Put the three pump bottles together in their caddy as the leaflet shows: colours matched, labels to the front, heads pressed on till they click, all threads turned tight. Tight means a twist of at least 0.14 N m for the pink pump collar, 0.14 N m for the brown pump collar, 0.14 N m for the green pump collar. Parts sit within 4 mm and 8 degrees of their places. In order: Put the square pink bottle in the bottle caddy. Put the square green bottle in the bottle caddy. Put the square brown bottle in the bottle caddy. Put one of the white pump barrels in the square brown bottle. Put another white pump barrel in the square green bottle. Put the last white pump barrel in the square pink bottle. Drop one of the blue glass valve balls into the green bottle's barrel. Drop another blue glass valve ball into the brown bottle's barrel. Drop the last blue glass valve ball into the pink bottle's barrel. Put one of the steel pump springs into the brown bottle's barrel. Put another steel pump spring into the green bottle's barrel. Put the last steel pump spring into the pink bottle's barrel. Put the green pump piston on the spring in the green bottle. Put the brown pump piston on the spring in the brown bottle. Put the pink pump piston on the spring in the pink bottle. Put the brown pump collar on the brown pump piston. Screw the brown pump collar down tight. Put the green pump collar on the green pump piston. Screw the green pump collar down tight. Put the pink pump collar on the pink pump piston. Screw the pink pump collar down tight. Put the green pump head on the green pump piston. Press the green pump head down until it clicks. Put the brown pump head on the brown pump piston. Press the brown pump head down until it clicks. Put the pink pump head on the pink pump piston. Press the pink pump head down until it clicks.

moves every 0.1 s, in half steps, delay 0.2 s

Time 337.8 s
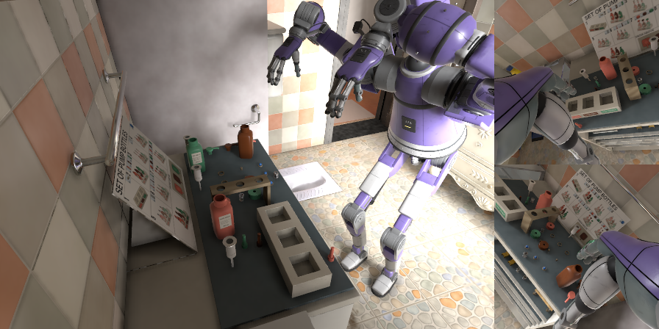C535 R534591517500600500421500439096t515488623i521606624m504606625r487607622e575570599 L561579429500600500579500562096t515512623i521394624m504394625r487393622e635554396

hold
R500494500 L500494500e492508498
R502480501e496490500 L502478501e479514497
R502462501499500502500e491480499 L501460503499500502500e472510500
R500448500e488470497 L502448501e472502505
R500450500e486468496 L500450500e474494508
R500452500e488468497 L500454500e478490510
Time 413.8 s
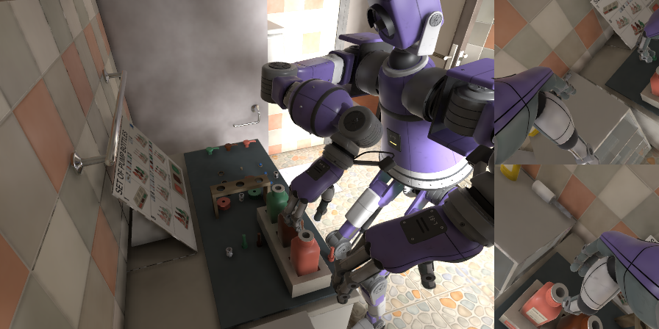C535 R529615364491600499412491453042t515518624i524575625m506575625r490540566e520569444 L545592311500600500600500494096t515512623i521394624m504394625r487393622e635571323

hold
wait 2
Rt500497501i499505501m500496498
Rt500488502i497515502m499481487
Rt500478500i494521500m499473471
Rt500476498i494523497m500476457
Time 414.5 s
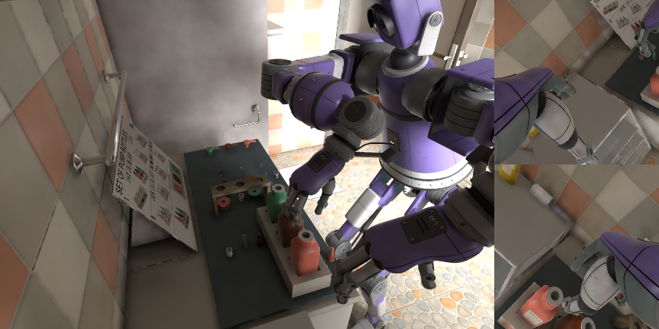C535 R529612364491600499412491453045t515516625i523579626m506572623r490540566e520566444 L545592311500600500600500494096t515512623i521394624m504394625r487393622e635571323

Rt500482497i494516497m501488469
Ri497508498m501496485
Rm500499494
Rm500500495
R498500503t500507501i500498501e498496503
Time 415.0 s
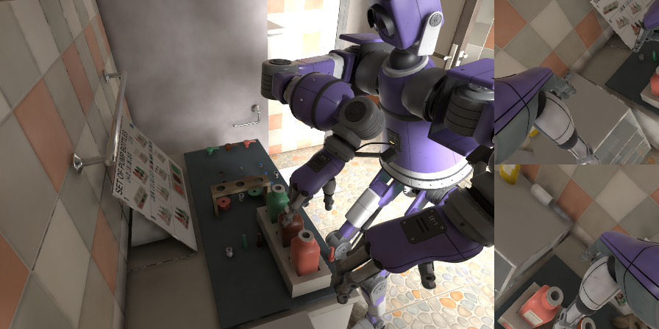C535 R529612364491600499412491453071t515488623i515606624m506543579r490540566e520567444 L545592311500600500600500494096t515512623i521394624m504394625r487393622e635571323

R490504522500494500500t500513501i500492501e484492528
R478508545499484497500t500514500i500489501
R465514572499476497500t500512495i500488499
R457518590502470497500t500511489i500487491
R452518606502466497500t501511484i500486483e452510643
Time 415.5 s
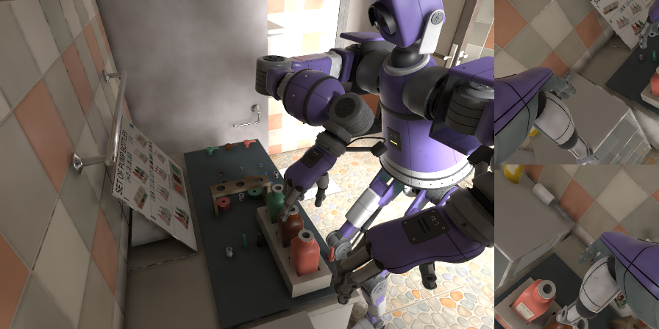C535 R526613370492600498416492446052t515502624i515595625m506543574r490540566e516566450 L545592311500600500600500494096t515512623i521394624m504394625r487393622e636571323

R454520615502464497500t501509487i501489485
R460520620502464497500t501511493i501490492
R465520623502464497500t501511498i501490498
R471520622502466497500t501511500i501489500e519510662
R475520622505466496500t499500499i500499499e536504657
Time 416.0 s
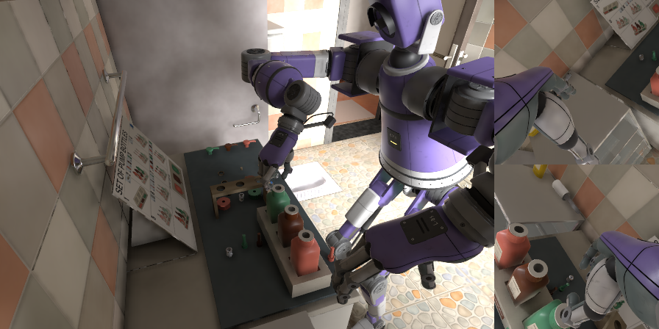C535 R515618400494600496437494423024t517520607i516574608m506543574r490540566e506570488 L545592311500600500600500494096t515512623i521394624m504394625r487393622e636571323

R482518626505466496500t499495500i500499500e553504651
R488518627502468497500t500499500i500498500e570504642
R493524628502470497500t501503500
R496528623504470498500t501505500
R499538622504470498500t500502500
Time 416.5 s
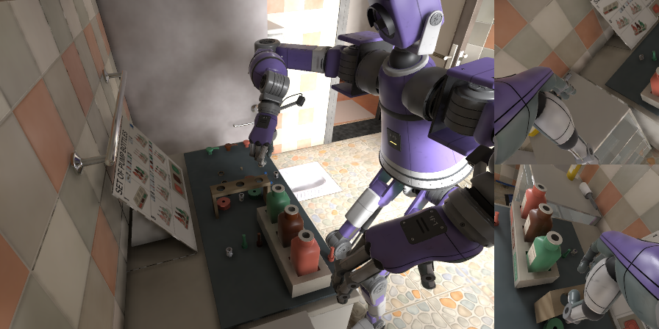C535 R510623433498600497463496407017t517524607i517567608m506543574r490540566e517573529 L545592311500600500600500494096t515512623i521394624m504394625r487393622e635571323

R500550616504472498500t500502499i500497499m500500499
R500568607504474498500t500500499i500499500m500500501
R502580592504478498500i500499500m500500501
R502584561503484499500t500503499i500497499m500500499r500500499
R501582538503490499500t500500501i500499500m500501500r500500501
